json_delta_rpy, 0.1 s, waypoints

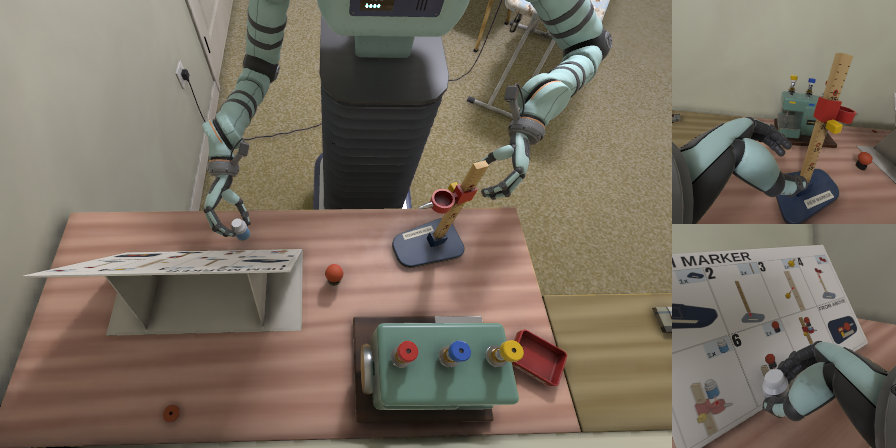R 478 -330 62, 60 56 -57, 67 -74 -1, 25, tips 13 18 104, 20 55 105, 5 55 106. L 421 171 160, 26 -78 -57, -96 -28 -6, 38, tips 13 -14 105, 20 -65 105, 5 -65 106. Base. Camera 829 -129 757, -46 1 -89, 0 100 1

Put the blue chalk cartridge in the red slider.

{"right": {"position": {"x": 7.3, "y": 70.8, "z": 30.0}, "rotation": {"roll": 0.3, "pitch": -0.1, "yaw": 3.0}, "grip": 0.13, "thumb": {"thumb_x": 2.1, "thumb_y": 20.2, "thumb_z": -5.9}, "index": {"index_x": -1.4, "index_y": -9.0, "index_z": -2.7}, "middle": {"middle_x": -0.4, "middle_y": -10.1, "middle_z": -3.6}}, "left": {"position": {"x": 0.0, "y": -0.6, "z": -0.3}, "rotation": {"roll": 0.1, "pitch": 0.2, "yaw": -0.2}, "thumb": {"thumb_x": -0.1, "thumb_y": -0.1, "thumb_z": 0.0}, "index": {"index_x": 0.0, "index_y": -0.1, "index_z": 0.0}, "middle": {"middle_x": -0.4, "middle_y": 0.0, "middle_z": -0.5}}, "base": {"forward": -0.9, "left": 0.5, "turn_left": 0.0}}
